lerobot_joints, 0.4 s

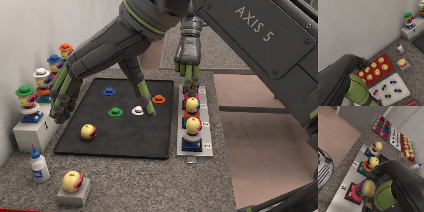R joints 101 64 -118 121 111 -42 -44, 358 -169 99, 0 0 -100, 8 100 0, 34, tips 14 21 124, 23 70 125, 5 70 125, -10 43 56, -22 41 51. L joints 87 64 -60 108 72 -89 40, 498 308 302, 0 0 -100, -100 0 0, 96, tips 15 12 123, 21 -106 124, 4 -106 125, -13 -107 122, -28 -104 102. Torso joints 406. Base. Camera 398 653 530, 7 -84 -54, -100 -8 0
{"right_j1.pos": 101.3, "right_j2.pos": 63.8, "right_j3.pos": -117.8, "right_j4.pos": 120.9, "right_j5.pos": 111.0, "right_j6.pos": -42.0, "right_j7.pos": -43.6, "right_grip.pos": 36, "right_thumb_x.pos": 14.2, "right_thumb_y.pos": 20.6, "right_thumb_z.pos": 124.1, "right_index_x.pos": 23.4, "right_index_y.pos": 70.4, "right_index_z.pos": 125.2, "right_middle_x.pos": 5.3, "right_middle_y.pos": 69.6, "right_middle_z.pos": 125.1, "right_ring_x.pos": -10.0, "right_ring_y.pos": 42.8, "right_ring_z.pos": 55.9, "right_little_x.pos": -21.6, "right_little_y.pos": 41.5, "right_little_z.pos": 51.0, "left_j1.pos": 86.8, "left_j2.pos": 63.7, "left_j3.pos": -59.6, "left_j4.pos": 108.2, "left_j5.pos": 72.1, "left_j6.pos": -89.0, "left_j7.pos": 40.0, "left_grip.pos": 100, "left_thumb_x.pos": 15.0, "left_thumb_y.pos": 12.0, "left_thumb_z.pos": 123.1, "left_index_x.pos": 21.1, "left_index_y.pos": -105.7, "left_index_z.pos": 124.2, "left_middle_x.pos": 4.0, "left_middle_y.pos": -106.2, "left_middle_z.pos": 125.3, "left_ring_x.pos": -12.6, "left_ring_y.pos": -106.9, "left_ring_z.pos": 121.5, "left_little_x.pos": -28.1, "left_little_y.pos": -104.4, "left_little_z.pos": 102.2, "t1.pos": 405.8, "forward.pos": 0.0, "left.pos": 0.0, "turn_left.pos": 0.0}

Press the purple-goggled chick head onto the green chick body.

{"right_j1.pos": 99.7, "right_j2.pos": 63.5, "right_j3.pos": -118.2, "right_j4.pos": 120.5, "right_j5.pos": 109.9, "right_j6.pos": -40.7, "right_j7.pos": -44.0, "right_grip.pos": 20, "right_thumb_x.pos": 16.7, "right_thumb_y.pos": 50.6, "right_thumb_z.pos": 115.1, "right_index_x.pos": 21.9, "right_index_y.pos": 56.0, "right_index_z.pos": 121.5, "right_middle_x.pos": 5.3, "right_middle_y.pos": 54.9, "right_middle_z.pos": 119.7, "right_ring_x.pos": -10.3, "right_ring_y.pos": 42.3, "right_ring_z.pos": 56.0, "right_little_x.pos": -21.1, "right_little_y.pos": 41.1, "right_little_z.pos": 51.6, "left_j1.pos": 86.8, "left_j2.pos": 63.7, "left_j3.pos": -59.6, "left_j4.pos": 108.2, "left_j5.pos": 72.1, "left_j6.pos": -89.0, "left_j7.pos": 40.0, "left_grip.pos": 100, "left_thumb_x.pos": 15.0, "left_thumb_y.pos": 11.9, "left_thumb_z.pos": 123.1, "left_index_x.pos": 21.1, "left_index_y.pos": -105.6, "left_index_z.pos": 124.2, "left_middle_x.pos": 4.0, "left_middle_y.pos": -106.2, "left_middle_z.pos": 125.3, "left_ring_x.pos": -12.6, "left_ring_y.pos": -106.9, "left_ring_z.pos": 121.5, "left_little_x.pos": -28.1, "left_little_y.pos": -104.4, "left_little_z.pos": 102.2, "t1.pos": 405.8, "forward.pos": 0.0, "left.pos": -0.1, "turn_left.pos": 0.0}
